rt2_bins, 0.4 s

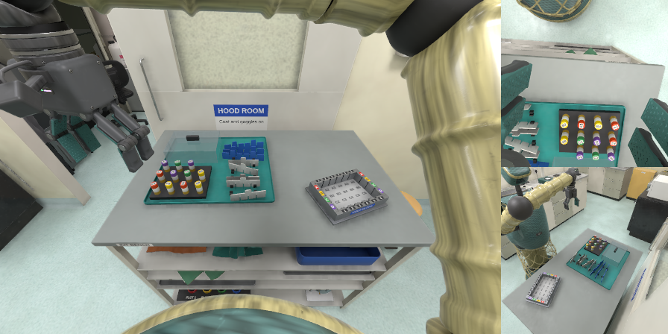R 339 292 355, 0 0 -100, 4 100 0, 98. Head 11 42. Camera 132 16 553, 74 14 -66, 19 -98 0

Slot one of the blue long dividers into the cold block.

0 189 112 104 128 128 78 200 128 128
